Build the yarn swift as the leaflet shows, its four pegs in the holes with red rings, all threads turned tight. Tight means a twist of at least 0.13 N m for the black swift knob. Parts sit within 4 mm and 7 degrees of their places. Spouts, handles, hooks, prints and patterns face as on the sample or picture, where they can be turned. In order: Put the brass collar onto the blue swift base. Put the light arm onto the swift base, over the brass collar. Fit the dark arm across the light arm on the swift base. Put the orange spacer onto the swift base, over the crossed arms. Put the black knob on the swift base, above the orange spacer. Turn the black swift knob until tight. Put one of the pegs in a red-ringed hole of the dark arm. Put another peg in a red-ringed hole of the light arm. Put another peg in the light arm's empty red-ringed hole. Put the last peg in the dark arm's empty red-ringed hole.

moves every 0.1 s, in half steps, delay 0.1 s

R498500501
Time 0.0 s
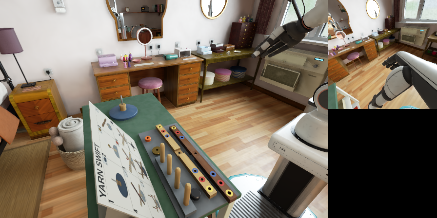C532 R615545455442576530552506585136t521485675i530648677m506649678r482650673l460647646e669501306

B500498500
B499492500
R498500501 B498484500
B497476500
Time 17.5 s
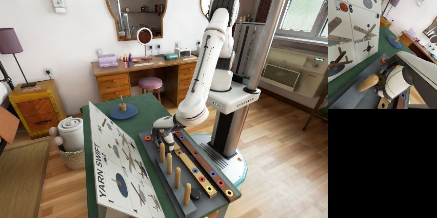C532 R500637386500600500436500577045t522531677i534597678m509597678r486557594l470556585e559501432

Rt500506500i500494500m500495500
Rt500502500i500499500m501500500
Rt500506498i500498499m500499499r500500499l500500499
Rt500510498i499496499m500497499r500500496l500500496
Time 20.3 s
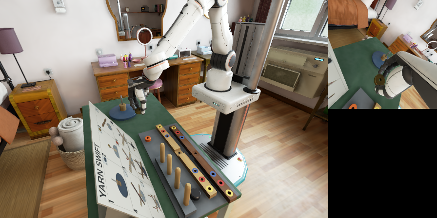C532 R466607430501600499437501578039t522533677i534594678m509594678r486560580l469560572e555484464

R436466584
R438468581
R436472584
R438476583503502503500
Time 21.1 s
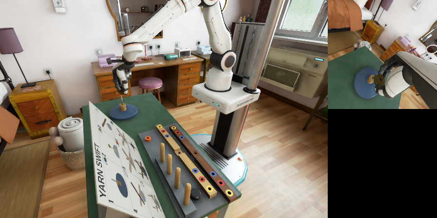C532 R440599464501600500439501579039t522534677i534594678m509594678r486560580l469560572e549484474

R475524534
R489524515
R499516503
hold
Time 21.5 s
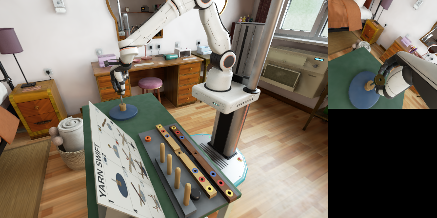C532 R435604470501600500439500579039t522534677i534594678m509594678r486560580l469560572e544486476

R502498499
hold
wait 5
R504498499
hold
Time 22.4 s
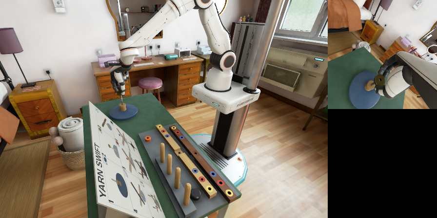C532 R435605470500600500439500579039t522534677i534594678m509594678r486560580l469560572e543486476

hold
hold
R503504501
R503512501
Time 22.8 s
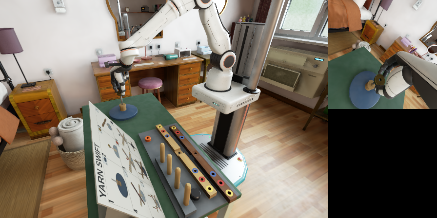C532 R435605470500600500439500579039t522534677i534594678m509594678r486560580l469560572e544486475

R503518501
R502516499
R502514499
R503514501
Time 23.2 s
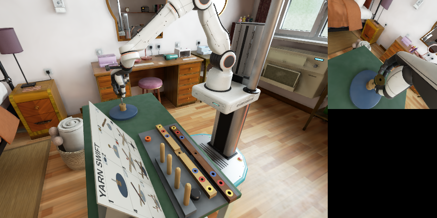C532 R435609469500600501439500579039t522534677i534594678m509594678r486560580l469560572e542487475

R503514501
R503512501
hold
Rt500507498i500494499m500496499r500502499
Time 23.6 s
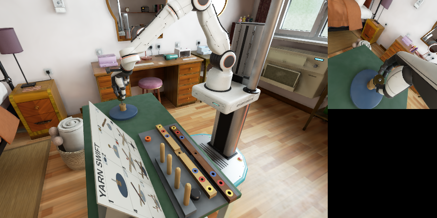C532 R435612470500600501439500579031t522540676i533593678m509592677r486560580l469560572e541488474

Rm500496499
R504502499
Ri499495499
R503500497
R505500496
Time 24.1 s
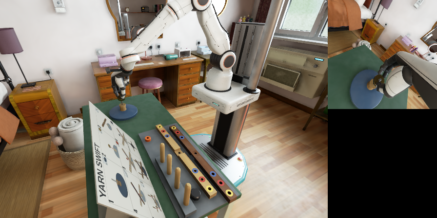C532 R435612470500600501439499579027t522543675i534592678m509591677r486561579l469560572e540488474

R507502495
R507502497
R508502499
R507502501
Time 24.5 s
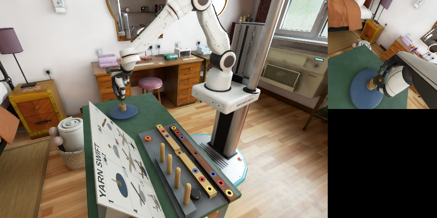C532 R435612470500600501439499579027t522544675i534593678m509592678r486561579l469560572e541488474

R505502502
R503502503
R500502500
R499502498t500502500
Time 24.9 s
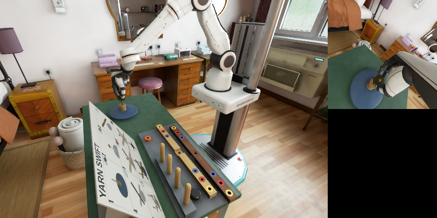C532 R435612470500600500439499579027t522543675i534592678m509591677r486561579l469560572e540488475

R500502496m500498500
R502502495t501503500i500497499
R506502493
hold
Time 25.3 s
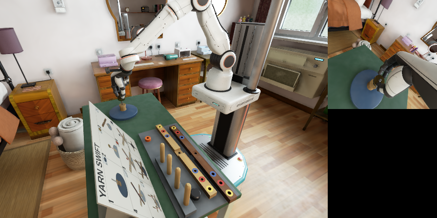C532 R435612470500600501439500579027t521543675i534592678m509591678r486561579l469560572e540489474

R506502498
Rt502501500
R504502500
hold
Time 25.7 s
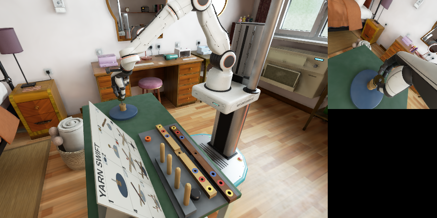C532 R435612470500600501439499579027t521544675i534592678m509592678r486561579l469560572e540488474

Ri499496499
Rm500497499
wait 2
R506496498
R506490498
R504488499t500501500i499495499
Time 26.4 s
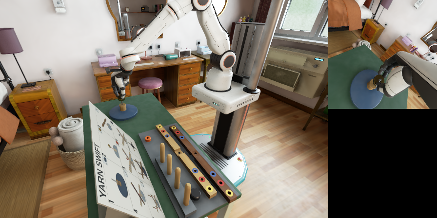C532 R435611470500600501439500579027t522544675i534592678m509591678r486561579l469560572e541488475

R504490499i499496499m500496499r500499501l501500501
R503492501t499502500i500497500
Rt499498501i501501501m500500501r500496515l501496512
R501496502t499501501i501498501m500497501l501496512
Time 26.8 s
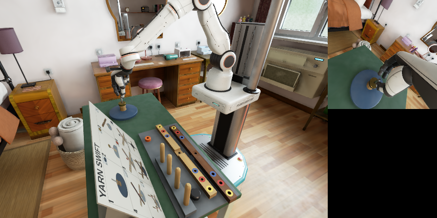C532 R435610469500600501439500579020t522545675i533587677m509587677r486561580l469560573e541488475

Ri500497501
Rt500504500i500495500m500495500r500500502
R503498501t500504500i500494500m500495500
Rt500504500i500494500m500495500
